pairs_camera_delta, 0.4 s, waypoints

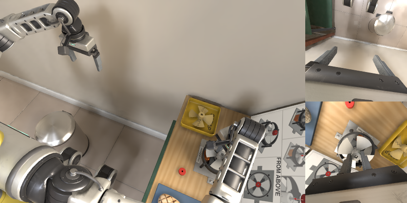R 254 192 668, -2 54 84, -39 -78 49, 27. L -257 -151 713, -2 54 84, -91 -36 21, 110. Base. Camera 749, 2 -54 -84

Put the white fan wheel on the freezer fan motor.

R: position x=-1 y=+9 z=+15 grip=-27 | L: position x=+0 y=+0 z=+0 | base forward=+0 left=+0 turn_left=+0.0
